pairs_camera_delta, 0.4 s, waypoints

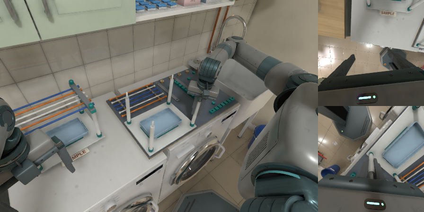R 185 31 867, -7 71 71, -94 -28 19, 17. L -284 208 434, -7 71 70, 57 -54 61, 128. Base. Camera 736, 7 -71 -70

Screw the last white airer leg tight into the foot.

R: position x=-3 y=+3 z=-2 rotation rx=-5.7 ry=+44.1 rz=+44.5 grip=-5 | L: position x=-1 y=+1 z=+0 rotation rx=+0.1 ry=+0.0 rz=+0.0 | base forward=+0 left=+0 turn_left=+0.0
